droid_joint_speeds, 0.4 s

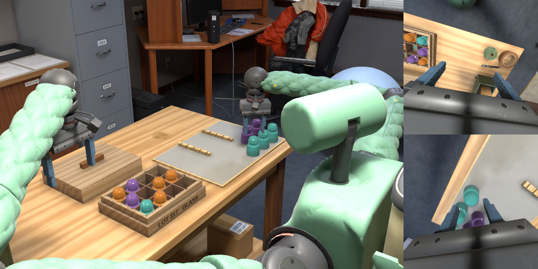R joints 129 86 -118 117 -83 98 -102, 582 -559 114, 0 0 -100, 73 68 0, 56. L joints 127 57 -98 115 118 -103 60, 610 276 326, 0 0 -100, 0 100 0, 110. Torso joints 491. Base. Camera -214 875 883, 53 -73 -43, -81 -58 -2

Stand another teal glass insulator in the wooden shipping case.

[-0.10, 0.02, -0.02, 0.02, -0.07, -0.10, 0.00, 0.49, 0.00, 0.00, 0.00, 0.00, 0.00, 0.00, 0.00, 0.00, 0.000, 0.000, 0.000, 0.000]
